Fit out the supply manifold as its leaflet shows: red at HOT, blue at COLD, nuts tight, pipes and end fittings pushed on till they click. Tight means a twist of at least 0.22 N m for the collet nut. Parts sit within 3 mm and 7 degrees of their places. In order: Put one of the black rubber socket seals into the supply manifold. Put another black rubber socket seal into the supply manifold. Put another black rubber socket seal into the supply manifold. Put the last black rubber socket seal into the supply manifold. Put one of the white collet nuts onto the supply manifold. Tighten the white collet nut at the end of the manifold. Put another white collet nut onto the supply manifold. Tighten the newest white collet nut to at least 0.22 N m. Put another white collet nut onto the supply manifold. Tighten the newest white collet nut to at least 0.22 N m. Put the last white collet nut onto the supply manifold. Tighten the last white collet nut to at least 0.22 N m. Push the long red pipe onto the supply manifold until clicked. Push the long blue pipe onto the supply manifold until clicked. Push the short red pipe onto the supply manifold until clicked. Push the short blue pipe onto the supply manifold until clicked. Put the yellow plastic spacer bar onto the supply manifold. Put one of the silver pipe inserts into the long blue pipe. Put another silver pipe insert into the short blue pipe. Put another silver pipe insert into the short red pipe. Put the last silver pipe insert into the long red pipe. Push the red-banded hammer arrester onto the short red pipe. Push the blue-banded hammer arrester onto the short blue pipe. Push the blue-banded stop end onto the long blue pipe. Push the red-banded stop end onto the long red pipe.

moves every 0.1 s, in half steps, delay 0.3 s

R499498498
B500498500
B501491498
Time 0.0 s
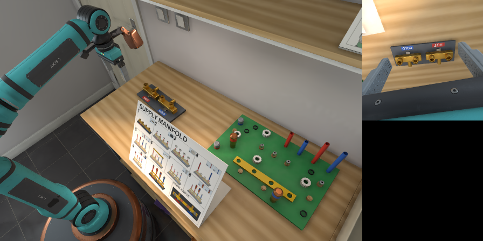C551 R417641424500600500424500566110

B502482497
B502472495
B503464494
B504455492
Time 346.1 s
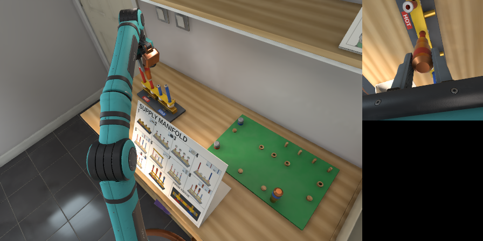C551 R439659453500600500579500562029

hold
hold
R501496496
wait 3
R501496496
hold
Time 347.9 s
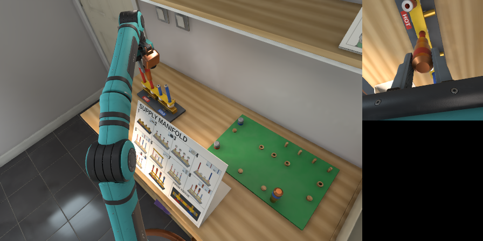C551 R439661453501600500579499562029

R500518497
R500514497
R500512497
R500514500
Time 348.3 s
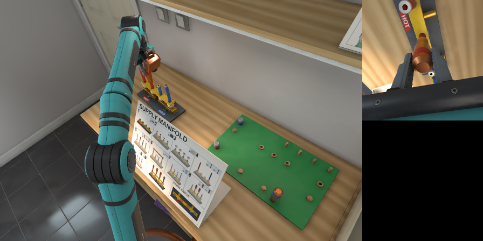C551 R439665453501600500579499562029

R500514500
hold
hold
R500502497
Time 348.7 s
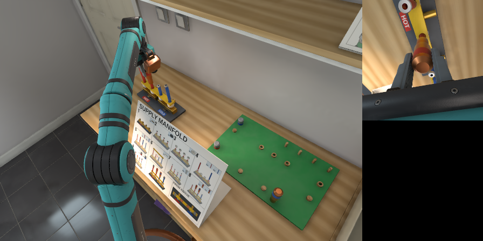C551 R439666453501600501578499562029

R500494497
R500492497
R500492497500500500500
hold
hold
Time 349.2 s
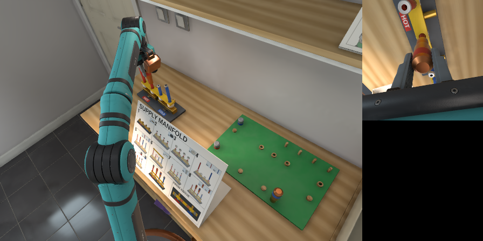C551 R439666453501600500578500562029

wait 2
R500502497
R500508497
R500512497
R498514499
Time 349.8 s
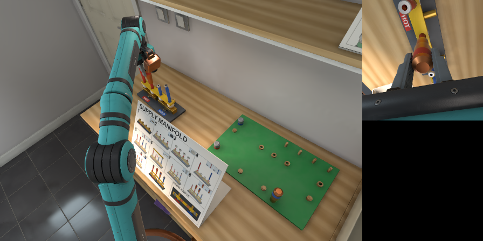C551 R439666453501600500578500562029

R500514500
hold
hold
R498508499500500500513
